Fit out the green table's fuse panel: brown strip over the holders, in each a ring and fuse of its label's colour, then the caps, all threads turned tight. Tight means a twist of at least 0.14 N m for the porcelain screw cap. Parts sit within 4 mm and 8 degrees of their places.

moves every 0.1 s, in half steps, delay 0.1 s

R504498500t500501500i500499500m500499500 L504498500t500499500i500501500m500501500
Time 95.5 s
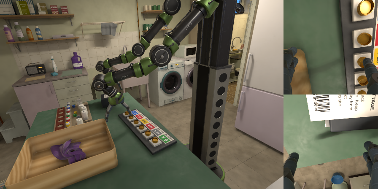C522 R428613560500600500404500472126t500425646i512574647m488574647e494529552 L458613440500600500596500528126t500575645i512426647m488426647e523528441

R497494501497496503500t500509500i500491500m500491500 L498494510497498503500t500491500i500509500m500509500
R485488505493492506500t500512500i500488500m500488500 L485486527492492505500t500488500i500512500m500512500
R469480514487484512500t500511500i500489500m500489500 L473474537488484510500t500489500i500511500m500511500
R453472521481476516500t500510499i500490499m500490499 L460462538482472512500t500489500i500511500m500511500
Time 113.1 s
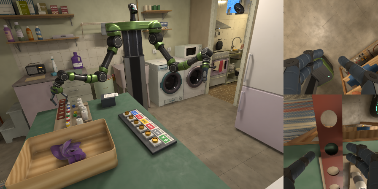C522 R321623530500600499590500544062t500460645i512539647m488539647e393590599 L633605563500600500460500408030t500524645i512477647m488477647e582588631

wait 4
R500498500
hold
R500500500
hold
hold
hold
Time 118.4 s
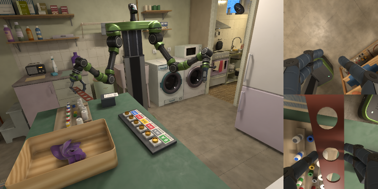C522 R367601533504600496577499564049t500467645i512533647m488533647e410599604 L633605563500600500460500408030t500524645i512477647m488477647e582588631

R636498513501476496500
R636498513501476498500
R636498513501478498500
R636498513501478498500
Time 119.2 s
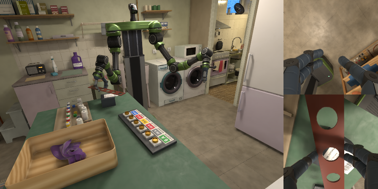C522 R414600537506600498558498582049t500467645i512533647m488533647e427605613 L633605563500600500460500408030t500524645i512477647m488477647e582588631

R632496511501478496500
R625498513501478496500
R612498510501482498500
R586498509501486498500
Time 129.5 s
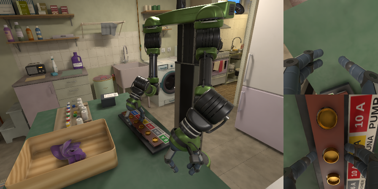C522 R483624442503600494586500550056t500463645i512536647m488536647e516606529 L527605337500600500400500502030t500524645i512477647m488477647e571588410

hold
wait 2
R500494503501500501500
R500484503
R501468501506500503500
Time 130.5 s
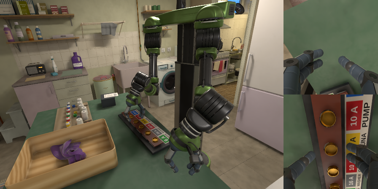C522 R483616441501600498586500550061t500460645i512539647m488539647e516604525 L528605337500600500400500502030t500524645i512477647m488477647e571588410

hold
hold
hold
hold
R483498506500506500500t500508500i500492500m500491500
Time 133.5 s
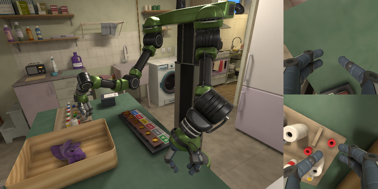C522 R404611452500600500585500447031t500475646i512523647m488523647e476579503 L528605337500600500400500502030t500524645i512477647m488477647e571588410

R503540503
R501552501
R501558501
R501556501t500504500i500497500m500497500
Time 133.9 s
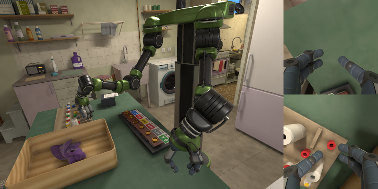C522 R404617451500600500585500448031t500475646i512523647m488523647e477581504 L528605337500600500400500502030t500524645i512477647m488477647e571588410

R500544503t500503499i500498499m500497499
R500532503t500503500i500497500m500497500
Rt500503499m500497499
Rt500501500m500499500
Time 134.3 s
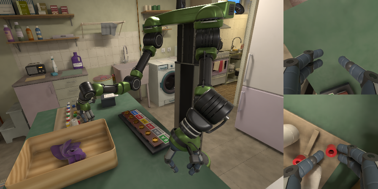C522 R405625451500600500585500448025t500478645i512521646m488521646e478582505 L527605337500600500400500502030t500524645i512477647m488477647e571588410

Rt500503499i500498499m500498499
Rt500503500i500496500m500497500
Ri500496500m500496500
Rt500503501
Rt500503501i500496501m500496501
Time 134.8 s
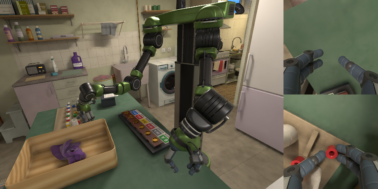C522 R404626451500600500585500448019t500482645i512518646m488517646e478583505 L528605337500600500400500502030t500524645i512477647m488477647e571588410

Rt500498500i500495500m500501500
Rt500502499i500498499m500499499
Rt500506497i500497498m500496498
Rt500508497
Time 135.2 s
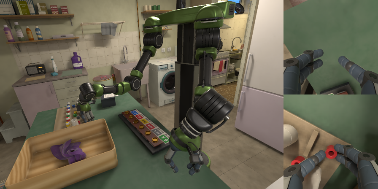C522 R405626451500600500585500448018t500481645i512515647m488516646e478582505 L528605337500600500400500502030t500524645i512477647m488477647e571588410

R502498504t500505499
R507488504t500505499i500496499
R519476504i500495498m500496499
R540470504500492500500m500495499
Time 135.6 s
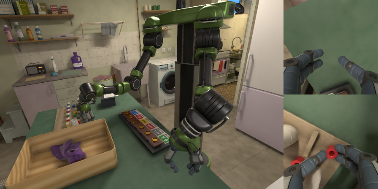C522 R405626451500600500585500448015t500483645i512516646m488516646e478583505 L527605337500600500400500502030t500524645i512477647m488477647e571588410

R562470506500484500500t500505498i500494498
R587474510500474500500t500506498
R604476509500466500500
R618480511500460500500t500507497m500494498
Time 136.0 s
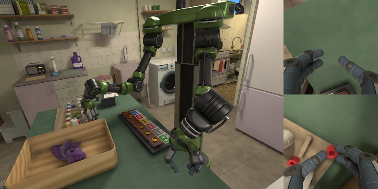C522 R413621452499600500589500454015t500484645i512516646m488516646e484588508 L527605337500600500400500502030t500524645i512477647m488477647e571588410

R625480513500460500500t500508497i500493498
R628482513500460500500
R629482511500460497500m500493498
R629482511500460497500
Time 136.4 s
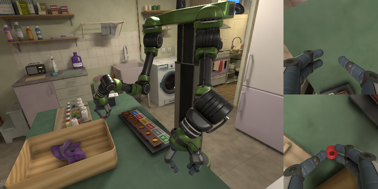C522 R434618453499600499597501476014t500484645i512516646m488516646e496597515 L528605337500600500400500502030t500524645i512477647m488477647e571588410

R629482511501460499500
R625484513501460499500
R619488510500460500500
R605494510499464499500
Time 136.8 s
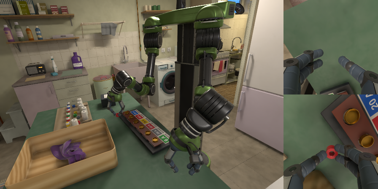C522 R456615455499600500600501499014t500484645i512516646m488515646e507602522 L528605337500600500400500502030t500524645i512477647m488477647e571588410

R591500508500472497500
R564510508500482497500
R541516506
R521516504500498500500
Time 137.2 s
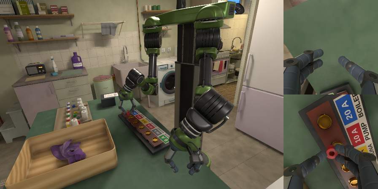C522 R472614456500600499599500517014t500484645i512516646m488515646e514605528 L528605337500600500400500502030t500524645i512477647m488477647e571588410

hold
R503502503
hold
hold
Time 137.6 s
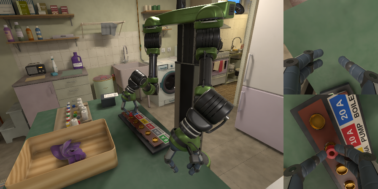C522 R475617456500600500598500518014t500484645i512516646m488515646e515606530 L527605337500600500400500502030t500524645i512477647m488477647e571588410

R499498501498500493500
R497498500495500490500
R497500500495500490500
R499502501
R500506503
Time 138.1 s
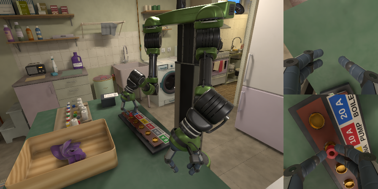C522 R474617456504600498598497518014t500484645i512516646m488515646e514606529 L528605337500600500400500502030t500524645i512477647m488477647e571588410

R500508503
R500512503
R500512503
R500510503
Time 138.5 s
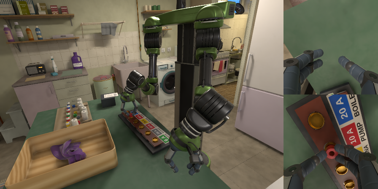C522 R474618456505600498598496518014t500484645i512516646m488515646e514606530 L528605337500600500400500502030t500524645i512477647m488477647e571588410

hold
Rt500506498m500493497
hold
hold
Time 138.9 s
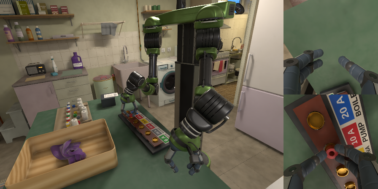C522 R474619456505600498598496518014t500484645i512516646m488515646e514606531 L528605337500600500400500502030t500524645i512477647m488477647e571588410

hold
Rt500505498i500495498m500495498
Rt500502500i500498500m500498500
Rt500499500i500501500m500501500
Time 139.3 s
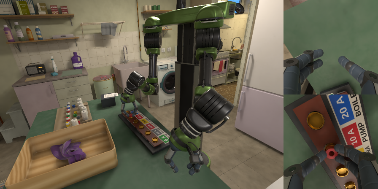C522 R474619456505600498598496518014t500483645i512515646m488515646e514606531 L528605337500600500400500502030t500524645i512477647m488477647e571588410

Rt500498500i500503500m500502500
Rt500497500i500504500m500503500
Rt500496500i500504500m500504500
Rt500498500
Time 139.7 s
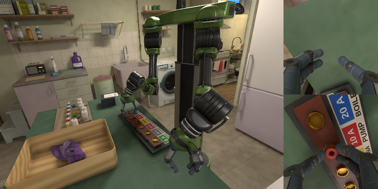C522 R474619456505600498598496518019t500481645i512518646m488517646e514606531 L527605337500600500400500502030t500524645i512477647m488477647e571588410

Rt500499500i500502500m500503500
Rt500499500i500502500
hold
Rt500498500m500501500
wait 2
